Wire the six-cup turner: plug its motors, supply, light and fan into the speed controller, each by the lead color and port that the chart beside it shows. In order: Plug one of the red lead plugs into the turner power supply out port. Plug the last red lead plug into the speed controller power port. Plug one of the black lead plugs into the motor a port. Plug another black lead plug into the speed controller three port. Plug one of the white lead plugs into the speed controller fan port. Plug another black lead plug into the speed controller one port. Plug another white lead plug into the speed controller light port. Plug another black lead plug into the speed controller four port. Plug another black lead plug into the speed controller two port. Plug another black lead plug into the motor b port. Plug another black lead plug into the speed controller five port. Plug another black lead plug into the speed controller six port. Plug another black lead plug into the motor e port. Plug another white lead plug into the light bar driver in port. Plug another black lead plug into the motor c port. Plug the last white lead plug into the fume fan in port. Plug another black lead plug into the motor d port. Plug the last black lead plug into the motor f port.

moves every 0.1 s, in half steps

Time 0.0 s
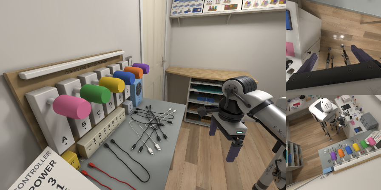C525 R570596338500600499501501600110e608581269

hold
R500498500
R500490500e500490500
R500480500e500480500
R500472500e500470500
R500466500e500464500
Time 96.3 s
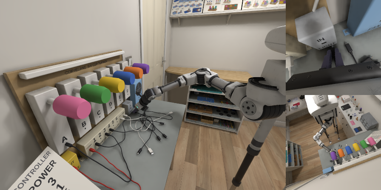C525 R482637464448579533554501584012e598563453

R506484499
R515466496500498500500
R528446490500496500500
R535434481500496500500
R531430461500496500500e532446497
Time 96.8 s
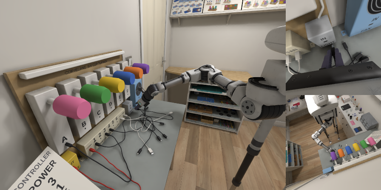C525 R486629463447579532553501585012e604557453

R521432443499494498500
R501438426
R482444418499496498500e475464487
R468452409500496500500e455464482
R462462405500496500500e446474482
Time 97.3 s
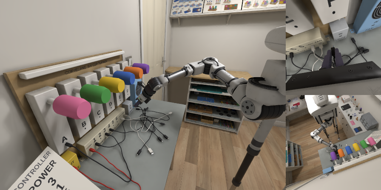C525 R487612445447579530549500587012e602546450

R460474402500494500500e439486480
R458480401e436488477
R457488399500496500500e430492473
R455496400500496500500e426498469
R454506402500494500500e424504465
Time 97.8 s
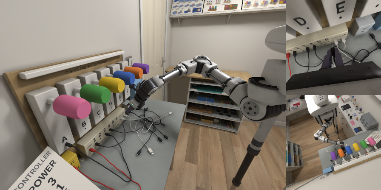C525 R475607417445579528545500589012e584543444

R454514402e423508461
R455522404498496501500e424516461
R456532408498496501500e425524458
R453544420500494500500e430530458
R451550436e434536457
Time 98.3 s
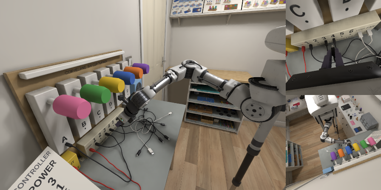C525 R465613395444579526542500591012e564548433

R455546456501496502500e450532465
R465536474
R480518489
hold
R499500498
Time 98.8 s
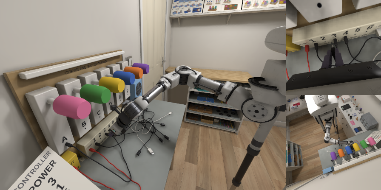C525 R456622386443579525540500592012e556554427

R500500500
hold
hold
R492504492
R482508484
R475516478
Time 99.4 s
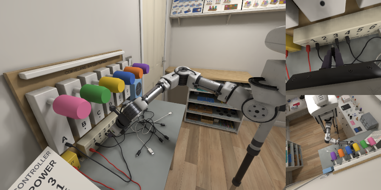C525 R454623385443579525540500592012e555555425

R472520479
R474522489
R477520497
R481516502
R483508505
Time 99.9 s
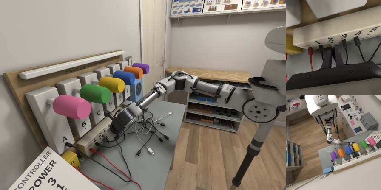C525 R447628382443579525540500592012e550560421

R484502509e495498493
R483500507
R483498507
R480502509
R480502509
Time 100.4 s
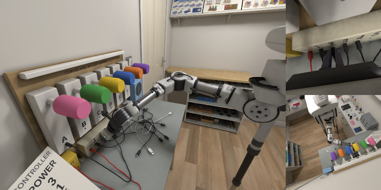C525 R445628383444579525540500592012e549560419

R480502509
R485502506
hold
hold
R494500502
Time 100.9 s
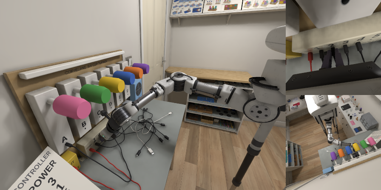C525 R444628384445580525540500592012e548560419

R502500499
hold
R502500499
R502500499
hold
R502500499500500500513
hold
R500500500
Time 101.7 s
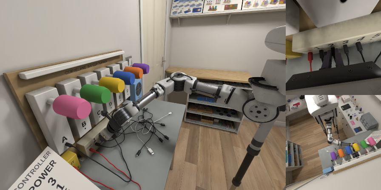C525 R444628384443578525540500592012e549560420

hold
hold
hold
hold
hold
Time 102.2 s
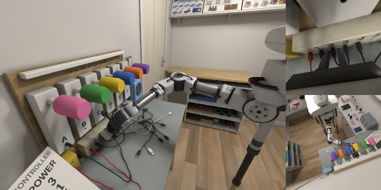C525 R444628384443578525540500592025e549560419

hold
R507488497
R519476494500496500500
R531468496500486500500e526470526
R538468501500476500503e541470541
R543476510499462498500e556476554
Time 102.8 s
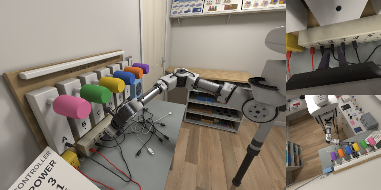C525 R449622383441578520531500595025e554556425

R548484516499452498500e571484565
R551494524499446498500e575492564
R552498525499442498500e578498560
R551500524499440498500e575504553
R553502523499442498500e572514547
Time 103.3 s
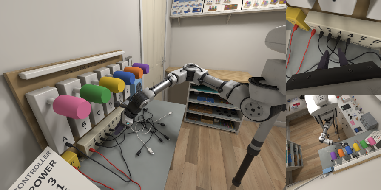C525 R463620388440579490483500599028e573553440

R551504524499442498500e566530542
R550504526501442497500e559542536
R548502525502442499500
R548504525500442500500
R546504526499440498500
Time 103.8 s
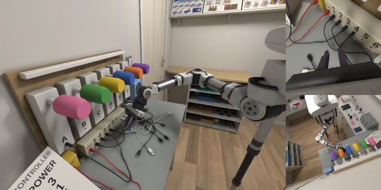C525 R475620394452580464440500580028e587565449

R546504526501440497500
R546504526502442499500e503532501
R546504526502442499500e495522498
R546502526502442499500e489518496
R543504525502442499500e484512494
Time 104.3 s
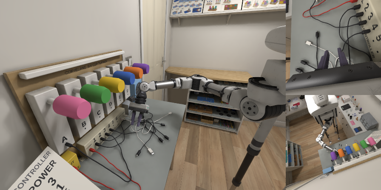C525 R488621402480581444406500534028e589575450

R541502526502442499500
R541502526502442499500
R540502528502442499500
R540502528502442499500e471492488
R540502527502442499500e476486489
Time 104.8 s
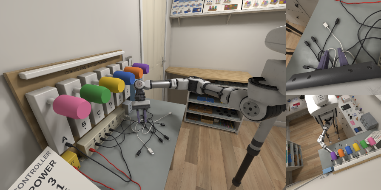C525 R498621409507581442401500487028e583576447

R540502527503442501500e471490488
R539502529503442501500e476494489
R538504527502442499500e478474490
R536504528502442499500
R534500529503442501500
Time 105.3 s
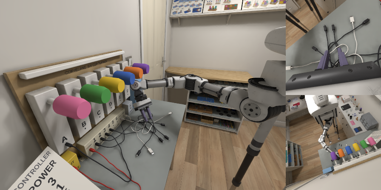C525 R509622417538582457425500434028e577571445

R534500529503442501500
R536506528503442501500
R535512526501442502500
R534516524500446500500
R530516520500454500500
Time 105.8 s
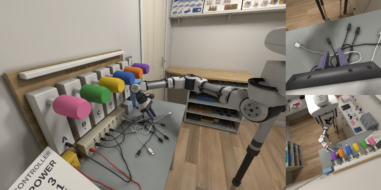C525 R518624423552583479463500407028e577571444

R522514515500466500500
R512508508502480499500
Re487392484
hold
R500494504501502502500
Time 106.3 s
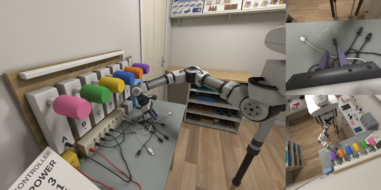C525 R522626426556583492484501401028e576557443

hold
R500500500501500502497
R507502495507500506497
R515508489511498511500
R522514486518494516500
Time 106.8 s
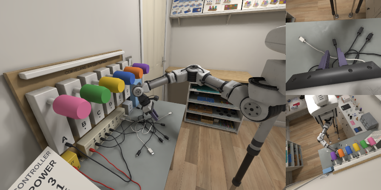C525 R523627425552585495485504401025e579556444

R528516484519494520500
R528518484519496518500
R525520487515496515500e527482508
R521524493508498509500e518492506
R516524497504500505500
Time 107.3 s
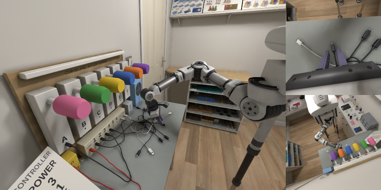C525 R530632422539591510487516402025e587551447

R512520502
R507516501
hold
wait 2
R500500500500500500475
hold
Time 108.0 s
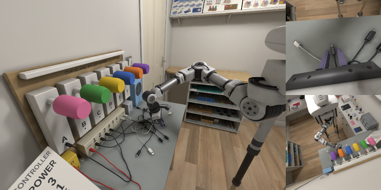C525 R532635422539592511487517402025e588553448

hold
hold
hold
hold
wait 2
R512488497500502500500
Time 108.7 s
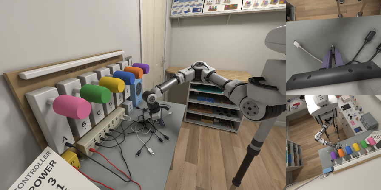C525 R532635422539592511487517402012e588553448

R526476495500506500500
R545466494500518500500e543472508
R559462490500532500500e559466510
R564462488499546498500e567470510
R562466487499556498500e569476509
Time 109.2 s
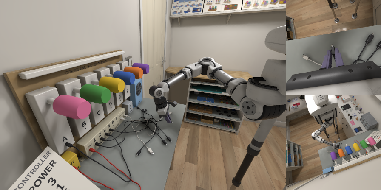C525 R542628420539592504470517406012e600546450

R539470485499560498500e554482505
R514472483498560496500e533484501
R490472482498560496500e512486497
R477474482498560496500e503488497
R468478481498560496500
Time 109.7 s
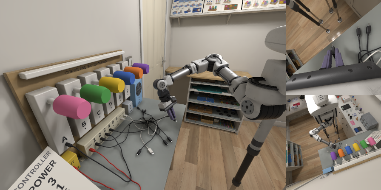C525 R546620415537591480423518439012e608542450

R465482480498558496500e501526508
R463484479497558497500
R461486480497560497500
R461486480497560497500e504494498
R461486480497560497500e507488497
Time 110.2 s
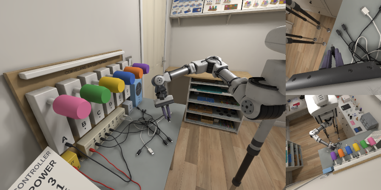C525 R537615410524589461403520487012e609545451

R462486482497560499500e512506503
R459486481497558499500e514518507
R459488481497558497500
R456488478494560496500
R451486477494560496500
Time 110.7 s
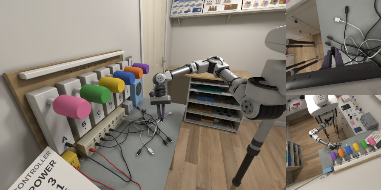C525 R526612404502587452411524539012e611546452

R449486476492558497500e498504501
R449488476491558495500e498504501
R450488476490558498500e498488496
R449488476490558498500e498486496
R449488476491560499500e494490496
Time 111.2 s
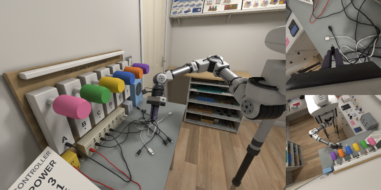C525 R513609399481584450439530574012e610544451

R446488475489560500500e490498498
R443486472487558499500e482490494
R435486469482556499500e468490492
R425488467478554501500e459494491
R420488465477554503500e450504491
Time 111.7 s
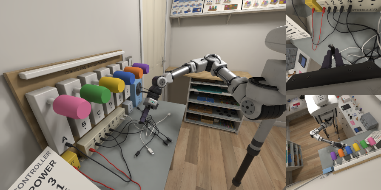C525 R495605390455578457489543590012e604542450

R414488463475554507500e447500488
R412488462473552509500e442506486
R407490461470548511500e435504480
R402494459467540514500e429508476
R398496459464534518500e425530478
